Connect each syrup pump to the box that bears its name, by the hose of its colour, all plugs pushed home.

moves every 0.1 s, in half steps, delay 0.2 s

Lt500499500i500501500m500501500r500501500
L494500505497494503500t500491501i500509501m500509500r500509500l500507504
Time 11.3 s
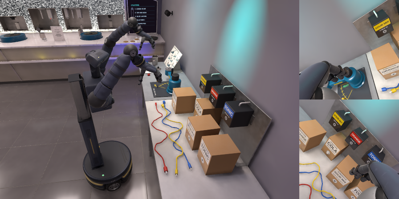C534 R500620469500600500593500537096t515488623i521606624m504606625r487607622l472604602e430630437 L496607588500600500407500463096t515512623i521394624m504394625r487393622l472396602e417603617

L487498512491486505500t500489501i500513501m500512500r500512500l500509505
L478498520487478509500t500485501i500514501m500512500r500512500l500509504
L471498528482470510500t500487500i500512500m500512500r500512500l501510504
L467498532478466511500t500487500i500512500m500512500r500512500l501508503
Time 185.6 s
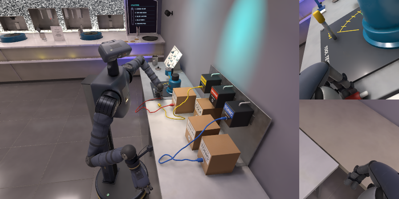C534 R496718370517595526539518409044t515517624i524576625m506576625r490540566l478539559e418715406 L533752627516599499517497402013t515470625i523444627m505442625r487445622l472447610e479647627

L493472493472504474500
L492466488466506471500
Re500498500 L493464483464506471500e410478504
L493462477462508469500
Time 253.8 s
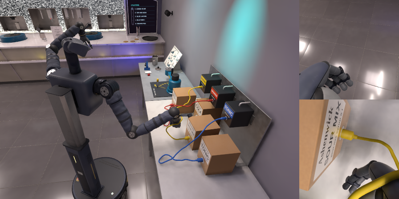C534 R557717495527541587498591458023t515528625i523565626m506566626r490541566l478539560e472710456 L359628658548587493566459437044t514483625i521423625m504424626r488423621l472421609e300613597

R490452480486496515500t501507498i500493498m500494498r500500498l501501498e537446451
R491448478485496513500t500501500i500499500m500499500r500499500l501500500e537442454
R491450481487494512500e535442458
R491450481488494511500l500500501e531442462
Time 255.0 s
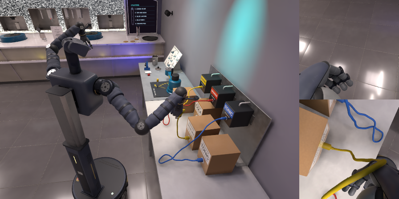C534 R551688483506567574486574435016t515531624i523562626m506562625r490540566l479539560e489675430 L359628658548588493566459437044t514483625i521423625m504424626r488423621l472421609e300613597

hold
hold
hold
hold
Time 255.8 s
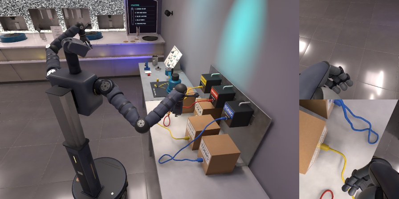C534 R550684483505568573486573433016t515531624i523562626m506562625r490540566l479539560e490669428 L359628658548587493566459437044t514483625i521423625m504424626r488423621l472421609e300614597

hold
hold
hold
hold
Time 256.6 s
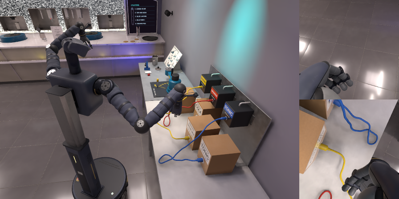C534 R547684482504570572488572431017t515531624i523563626m506563625r490540566l479539560e489668427 L359628658548588493566459437044t514483625i521423625m504424626r488423621l472421609e300614597

R418502479482478486500e445492456
R418504479482478486500e441498461
R420508480484478485500e437502465
R423510480484478485500e434506468
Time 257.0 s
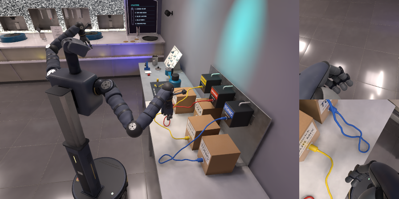C534 R531685478502578563506563422060t515510625i523584626m506584626r490540566l479539560e479667418 L359628658548587493566459437044t514483625i521423625m504424626r488423621l472421609e300614597

R433510482487482488500e441508475
R446508484489486491500
R462506488493488493500
R475504493496492496500
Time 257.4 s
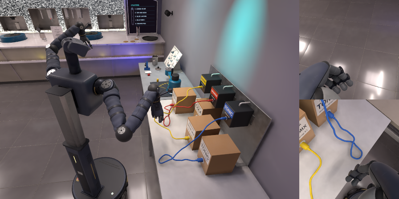C534 R516687473502584554524552418062t515508624i523585626m506585625r490540566l479539560e466668412 L359628658548587493566459437044t514483625i521423625m504424626r488423621l472421609e300613597

R486504496
R496502498
hold
hold
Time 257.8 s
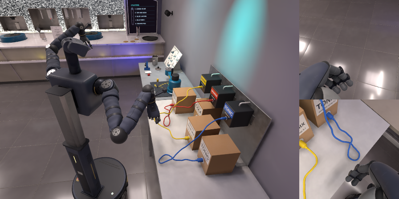C534 R511688471502585552529549418062t515508624i523585626m506585625r490540566l479539560e459669410 L359628658548587493566459437044t514483625i521423625m504424626r488423621l472421609e300613597

R520512498500504497500t500507500i500493500m500495500
R543524500500508494500i500490500
R564536500502512493500i500495500m500495500
R579546499503514495500t500504500i500496500m500495500e526520517
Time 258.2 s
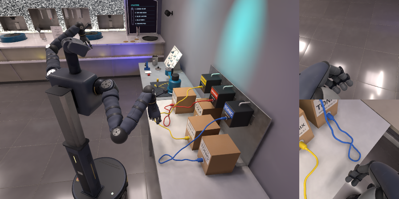C534 R514689471504585552528549418056t515511625i523582626m506583626r490540566l479539560e459670410 L359628658548587493566459437044t514483625i521423625m504424626r488423621l472421609e300613597

R587552498502514493500t500504500m500495500e531534526
R585552497502514493500i500496499m500498499l500500499
R582554497502514493500t501512498i500493498m500494498r500501498l500500498
R580556494501514492500t500502500i500498500m500498500r500501500l500500499e525524526
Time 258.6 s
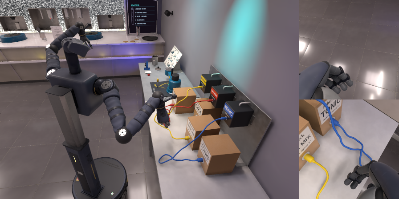C534 R531700471513584553522550416045t515517625i523576626m506577625r490540566l479539560e465674413 L359628658548587493566459437044t514483625i521423625m504424626r488423621l472421609e300613597

R578558492501512492500t500499500i500502501m500499501l500500501e526534533
R578562492500510494500r500500501l500500501
R577566493502508496500t500497500i500502500m500501500
R571570493502508496500
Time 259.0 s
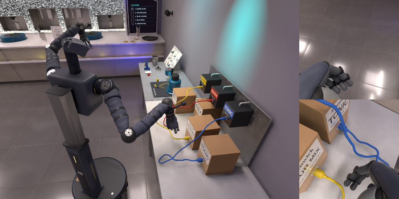C534 R549712470521582552517550415039t515520624i523574626m506575625r490541566l478539559e471679419 L359628658548587493566459437044t514483625i521423625m504424626r488423621l472421609e300613597

R565574495500506494500
R557576501499504496500e530508527
R542568505500504497500
R528554505
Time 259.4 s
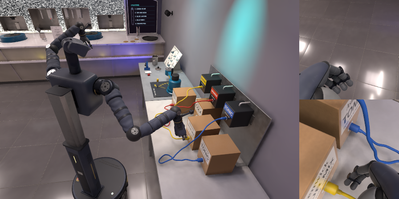C534 R564728469525582552515550415042t515519624i523575625m506575625r490540566l478539560e477682425 L359628658548587493566459437044t514483625i521423625m504424626r488423621l472421609e300613597

R517542507
R511534509
R507524507
R504516504
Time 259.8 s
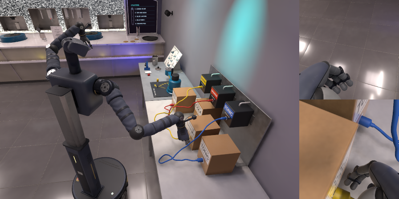C534 R570739471526581552514550414042t515519624i523575625m506575625r490540566l478539560e481684430 L359628658548587493566459437044t514483625i521423625m504424626r488423621l472421609e300613597

hold
R500502500
hold
Rt500505500i500495500m500495500
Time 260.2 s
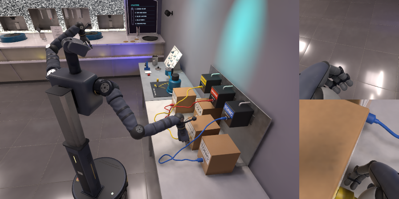C534 R571742471527581552514550414042t515519624i523575625m506575625r490540566l478539560e482686432 L359628658548587493566459437044t514483625i521423625m504424626r488423621l472421609e300613597

hold
Rt500505500i500495500
Rt500504500i500495500m500495500
Rt500503500i500495500m500495500
Rt500503500i500495500
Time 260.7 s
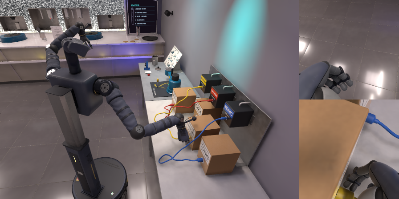C534 R571742471527581552514550414032t515523624i523570625m506570625r490540566l478539560e482686432 L359628658548587493566459437044t514483625i521423625m504424626r488423621l472421609e300613597

Rt500504500i500495500m500495500
Ri501500500m500495500
Rt500504500i500501500m500498500
Rt500506499i499496499m500498499
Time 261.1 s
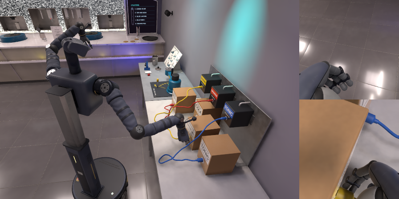C534 R571742471527581552514550414024t515527624i524565626m506565625r490540566l478539560e482686432 L359628658548587493566459437044t514483625i521423625m504424626r488423621l472421609e300613597

Rt501517495i498489497m500492496r500500497l501500498
Rt503527490i498484495m499486494
Rt503529488i498484494m499485493r500500497l501500497
Rt503529488i498483494m499484493r500500497l501500497
hold
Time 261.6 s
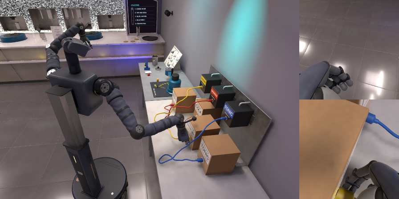C534 R571742471527581552514550414020t515529624i524564625m506564625r490540563l479539558e482686432 L359628658548587493566459437044t514483625i521423625m504424626r488423621l472421609e300613597

Rr500500497l500500498
Ri498484495r500500497l500500498
hold
R504498502r500501497l500501498
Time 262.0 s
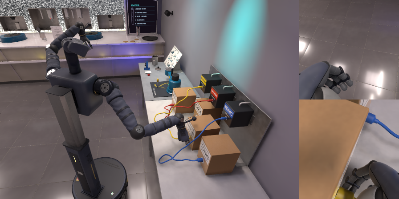C534 R571742471527581552514550414020t515530624i524564625m506564625r490540560l479539555e482686432 L359628658548587493566459437044t514483625i521423625m504424626r488423621l472421609e300613597

R507498502
R508498503
R510498505r499501499l500501499
R512498505
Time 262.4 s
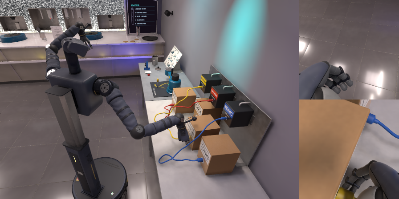C534 R571742471527582551513550414020t515530624i524564625m506564625r491541557l479540553e483686432 L358628658548587493566459437044t514483625i521423625m504424626r488423621l472421609e300613597

hold
Rr500501499l500501499
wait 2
R508498503
R505498503t504522492i498488496m500488495
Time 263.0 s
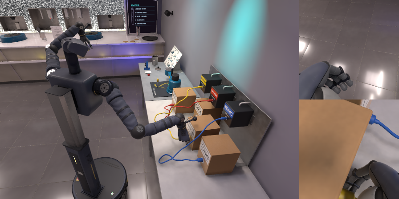C534 R571742471526582551513550414019t514530624i524564625m506564625r490542556l478542551e483685433 L358628658548587493566459437044t514483625i521423625m504424626r488423621l472421609e300613597

R504498502t501508498i499496499m500496499
R503498500500500500500t500499500i500501500m500501500
Rt500498500i500502500m500502500
Rt500501500i501500500m500500499
R499492499t500499500i500501500m500501500
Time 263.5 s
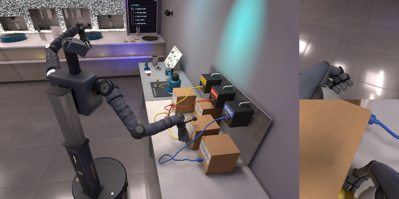C534 R571742471526582551513550414023t514528624i524565626m506565625r490542556l478542551e483686432 L359628658548587493566459437044t514483625i521423625m504424626r488423621l472421609e300613597

R493484495t500494500i500506500m500506500r500499502l500499501
R491474492t501488500i500512500m500512500r500497503l500500503e495488486
R486464491t501491500i500510499m500511499r500498506l500499504
R479452492499498501500t501495500i500505500m500505500l501497504
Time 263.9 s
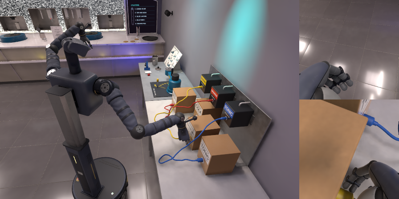C534 R571740471526582551513550414030t513524624i524569626m506570625r490542557l478541552e483685432 L359628658548587493566459437044t514483625i521423625m504424626r488423621l472421609e300613597

R469444492t501498500i500502500m500501500l501498505
R456434496500496500500t501491500i500509500m500508500r500500502
R445428501501496501500m500508500r500500502e471486470
R435428505500494503500r500500502l500500502
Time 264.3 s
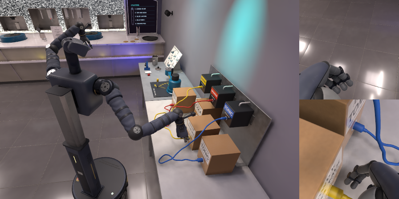C534 R565729469526582551514549414046t515517624i524577625m506577625r490540562l479539557e480682427 L359628658548587493566459437044t514483625i521423625m504424626r488423621l472421609e300613597

R429432510498492504500r500500502
R426438510498492504500r500500502
R424440508500490506500
R420444506500490506500e470492478
